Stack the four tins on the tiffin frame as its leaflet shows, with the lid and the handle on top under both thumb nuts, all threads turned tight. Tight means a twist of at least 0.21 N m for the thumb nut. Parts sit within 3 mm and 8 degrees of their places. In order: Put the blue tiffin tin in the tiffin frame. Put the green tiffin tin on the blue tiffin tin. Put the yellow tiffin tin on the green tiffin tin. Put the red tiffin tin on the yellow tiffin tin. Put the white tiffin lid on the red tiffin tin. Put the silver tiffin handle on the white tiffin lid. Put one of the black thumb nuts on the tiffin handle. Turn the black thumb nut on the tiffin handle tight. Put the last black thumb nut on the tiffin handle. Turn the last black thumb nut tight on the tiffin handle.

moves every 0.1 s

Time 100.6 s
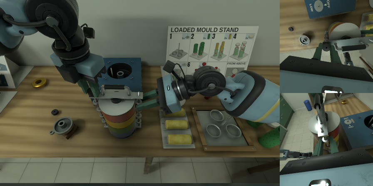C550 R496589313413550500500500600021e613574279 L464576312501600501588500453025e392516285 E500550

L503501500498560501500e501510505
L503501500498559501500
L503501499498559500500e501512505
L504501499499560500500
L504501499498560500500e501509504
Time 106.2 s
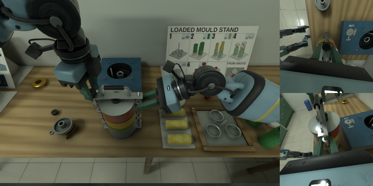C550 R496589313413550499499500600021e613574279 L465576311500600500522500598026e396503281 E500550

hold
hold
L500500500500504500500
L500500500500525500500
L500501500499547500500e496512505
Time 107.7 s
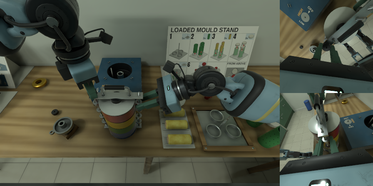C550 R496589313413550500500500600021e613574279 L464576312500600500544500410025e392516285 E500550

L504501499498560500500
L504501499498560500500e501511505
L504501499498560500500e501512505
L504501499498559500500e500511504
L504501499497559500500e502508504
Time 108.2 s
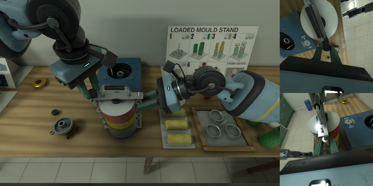C550 R496589313413550499499500600021e613574279 L464576312499600501439500421025e392522287 E500550

L504501499497560500500e501510504
L503501499497560500500e500509503
L503501498497559500500e503508504
L503501498498559501500
L503501499498560501500e502507504
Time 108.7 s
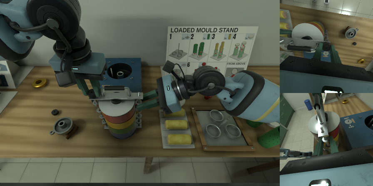C550 R496589313413550499499500600021e613574280 L464576312500600501402500520025e391526288 E500550

L502501499498560501500e503511504
L502500499498555501500
L502500499499534501500
L502500499499513501510
L502500499500503501508
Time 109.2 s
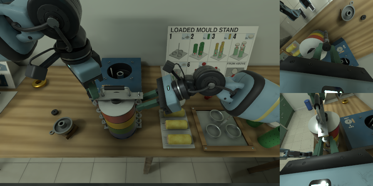C550 R496589313413550499499500600021e613574280 L465576312500600500434500575026e392528289 E500550

L501500499500500500500
hold
L499498500
Re501500499 L500486500e502487498
L500475500500496500500e504478496
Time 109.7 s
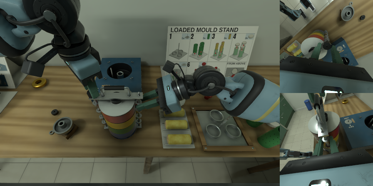C550 R496589313413550499499500600021e613574280 L465572312500600500434500575033e392526288 E500550

L500480500500476500500e503481496
L500493500501454500500e501489497
L500500501501444500500e501490497
L500500500501442500500
L500500500501442500500e499490496
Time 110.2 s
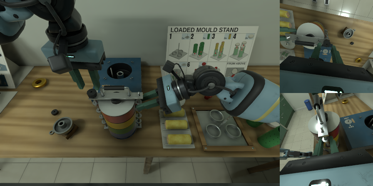C550 R496589313413550499499500600021e613574280 L465568311499600500400499506033e393518286 E500550

L500500500501443499500
L499500500501444499500e500491496
L500500500501446500500e499496498
L500500500501446500500e500498499
L500500501501444500500
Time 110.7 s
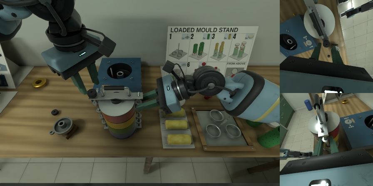C550 R496589313413550499499500600021e613574279 L465568311500600499453499411033e393514285 E500550

L500500500501442500500e501490496
L500499500502442499500
L499500500502442500500e500490495
L499500500501442500500
L500500500501442499500e502489495
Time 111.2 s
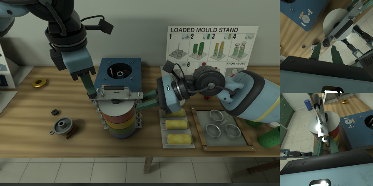C550 R496589313413550499499500600021e613574280 L465569311500600500557500418033e393508282 E500550

L500499501501442499500
L500500500501443500500e504488495
L500500500501443500500
L500500500501442500500e504487494
L500499500501442499500e504489495
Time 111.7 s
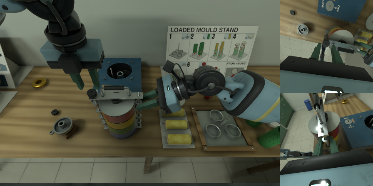C550 R496589313413550499499500600021e613574280 L465569311500600500599500512033e396501279 E500550

L499500501501442500500e502494497
L500500500501442500500e501499500
L500500500501442500500e500501501
L500500500501443500500e500500500
L500501500501443500500e500500500
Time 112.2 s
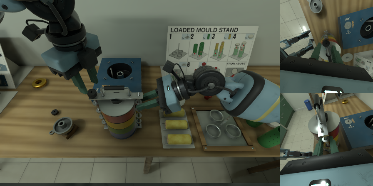C550 R496589313413550499499500600021e613574280 L465568311500600500536500593033e396500279 E500550

L500500500501444499500e499501500
L500499500501461499500
L499500500500484500500e500501501
hold
hold
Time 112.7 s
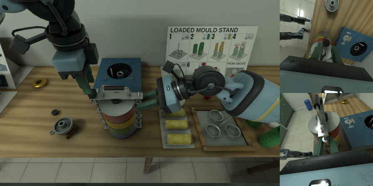C550 R496589313413550499499500600021e613574280 L465569312500600500490500600033e396500279 E500550

L500514500
L501526500e500511508
L500521500e500511507
L500508500500501500466
hold
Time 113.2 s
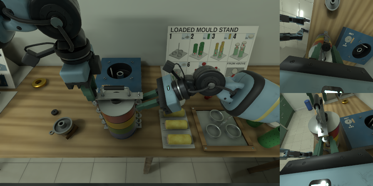C550 R496589313413550499499500600021e613574279 L465576311500600500491500600027e396504281 E500550

hold
hold
L500499500500504500500
L500499500500525500500
L500499500500547500500e496511504
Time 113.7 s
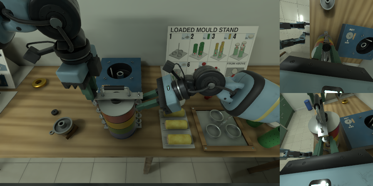C550 R496589313413550499499500600021e613574280 L465576311500600500517500599025e396504281 E500550

L501500500499557500500
L501500501499558501500e495513505
L501500500498559501500
L501500500498559501500e498512505
L501500500498559501500
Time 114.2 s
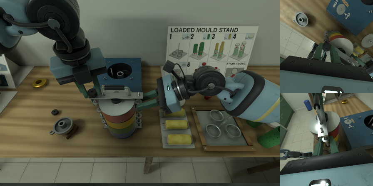C550 R496589313413550500500500600021e613574280 L465576312501600501595499530025e393511283 E500550

L502500500498560501500e499511505
L502500500498560501500e499514506
L502500500499559501500
L503500499499559501500e500509504
L503500499499560501500
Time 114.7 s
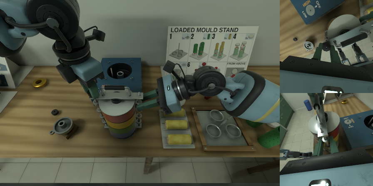C550 R497589313413550500500500600021e613574279 L464576312500600500569500428025e392517285 E500550

L503500499498560500500e500510504
L503500499498559500500
L504500499498559500500e500510504
L504500499498560500500e502511505
L504500499498560500500e500511504
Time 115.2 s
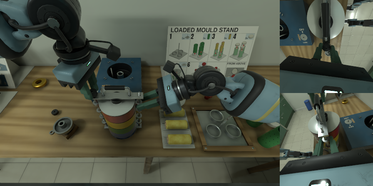C550 R497589313413550499499500600021e613574279 L464576312499600501465500406025e392522287 E500550

L504500499498559500500e502509504
L504500498497559500500e501507503
L503500498497560500500e502506503
L503500499497560501500e502508504
L503500499498560501500
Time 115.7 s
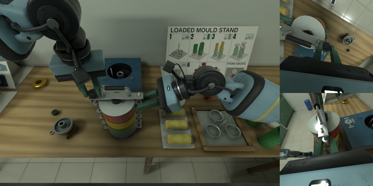C550 R496589313413550499499500600021e613574279 L464576312500600501401500490026e391526288 E500550

L503500499498559501500e503507503
L503500499498555501500
L502500499498535501500
L502500499499513501510
L502500499500502501508e502503502
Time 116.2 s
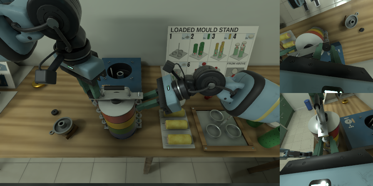C550 R496589313413550499499500600021e613574280 L465576312500600500415500552033e391528289 E500550

hold
hold
L500497500
L500485500e501487498
L501475500500496500500
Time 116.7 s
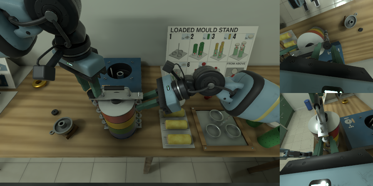C550 R496590313414550499499500600021e613574280 L465572312499600501414499551034e392528289 E500550

L501481500500477500500
L500494499500456499500e500491497
L499499500501446499500e498492496
L499500500501444500500
L500499500501444500500e500491497
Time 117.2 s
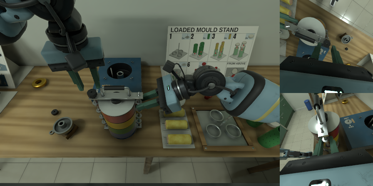C550 R496589313413550499499500600021e613574280 L465568311499600500405499468034e393520287 E500550

L500500500501445500500
L499500501501445500500e500492497
L500500500501444499500
L500500500501444499500e500491496
L500500500501444500500
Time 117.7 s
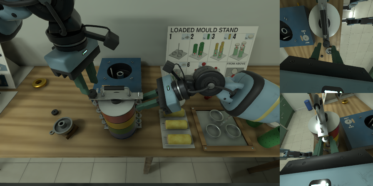C550 R496589313413550499499500600021e613574280 L465569311500600499480499402034e393515285 E500550

L500500500501444500500e500491496
L500499500502445500500
L499500500501445500500e501491496
L500500500501444499500
L499500501501444499500e501490495
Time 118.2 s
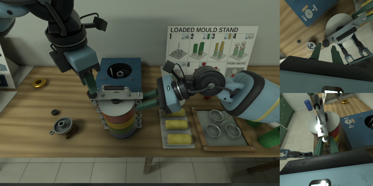C550 R496589313413550499499500600021e613574279 L465568311501600500575499434034e393509283 E500550

L500499501501444500500
L500500500501445500500e504488495
L500500500501445500500
L500500500501444500500e504488495
L500499500501444500500
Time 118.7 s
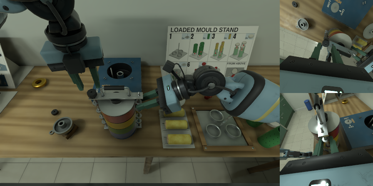C550 R496589313413550499499500600021e613574280 L465568311500600500595500532034e395502280 E500550

L499500500501444500500e503491496
L499500500501445500500e501497498
L500500500501445499500e500500500
L500500500501448500500e500501501
L500500500501467500500
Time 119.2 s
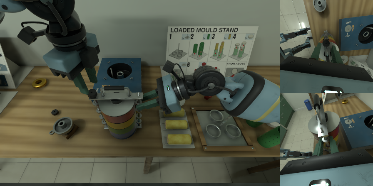C550 R496589313413550499499500600021e613574280 L465569311500600500526500596034e396500279 E500550

hold
hold
hold
L500514500
L499526500e499512508
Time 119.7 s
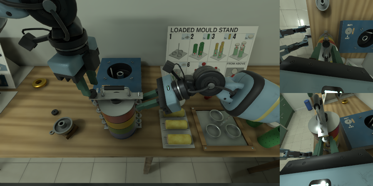C550 R496589313413550499499500600021e613574280 L465573311500600501523500597034e396500279 E500550

L499520500
L500507500500501500466
hold
hold
hold
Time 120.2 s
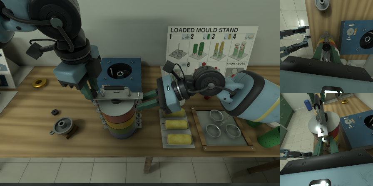C550 R496589313413550499499500600021e613574280 L465576311500600500523500597025e396503281 E500550

L500500500500504500500
L501500500500524500500
L501501500499547500500e494512504
L501501500499557500500
L501501500498559501500e496514506
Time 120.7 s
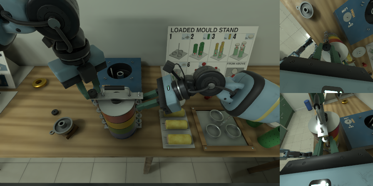C550 R496589313413550499499500600021e613574280 L465576311500600501579499561025e395507282 E500550

L501501500498560501500
L501501500498560501500e497513505
L502501500498560501500
L502501500498560501500e498512505
L502501500499560500500
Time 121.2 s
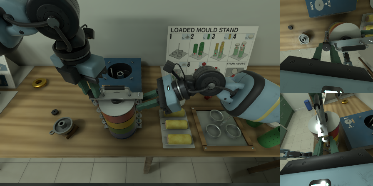C550 R496589313413550499499500600021e613574279 L465576311500600500589500455025e393513284 E500550

L502501500499560500500e500512505
L503501500498560500500
L503501500498559500500e500512505
L503501499498560500500
L503501499498560500500e500510504
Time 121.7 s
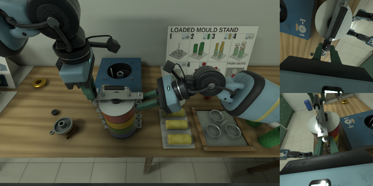C550 R496589313413550499499500600021e613574279 L464576311499600500499500400025e392518286 E500550

L503501499498560500500e499512504
L503501499498560500500
L503501499497560500500e501510504
L503501499497560500500
L503501499497560500500e502509504
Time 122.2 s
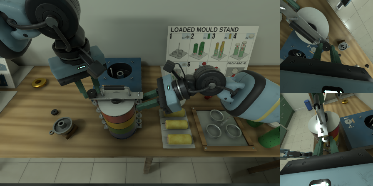C550 R496589313413550499499500600021e613574279 L464575311500600501410500456025e391523287 E500550

L503501498498560501500e501510504
L503501498498560501500
L503501499497560501500e503508505
L503501499498560501500
L503500499498555501500e502508503
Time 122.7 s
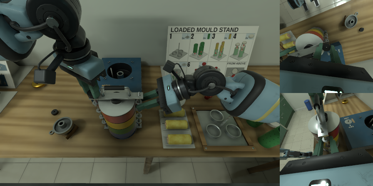C550 R496589313413550499499500600021e613574279 L465576311500600501421499561025e392527288 E500550

L502500499499535500500
L502500499499513500510
L502500499500503500508
L502500500500500500500
hold
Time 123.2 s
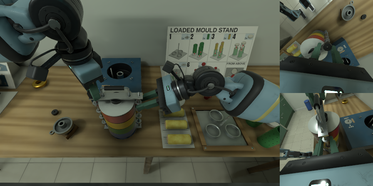C550 R496589313413550499499500600021e613574280 L465576311500600500435499576033e392529289 E500550

L499498500
Re500501500 L499486500e500485496
L500475500500496500500e502477495
L500480500500477500500e503481496
L500493500501456500500e501489497
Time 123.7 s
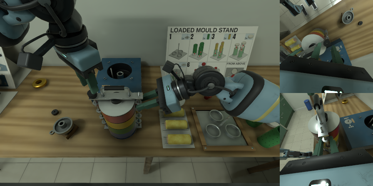C550 R496589313413550499499500600021e613574280 L465569311499600500419500558033e392522288 E500550

L500500500501446500500e500491497
L500500500501445499500
L500500500501445499500e500490496
L499500500501444500500
L499500500501445500500e501492497
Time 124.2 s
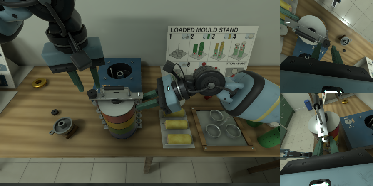C550 R496589313413550499499500600021e613574279 L465568311499600500409499459033e393516285 E500550

L500499500501446500500e499496498
L500500500501446499500e499497498
L500500500501445499500
L500500500501445500500e501492497
L500499500501445500500
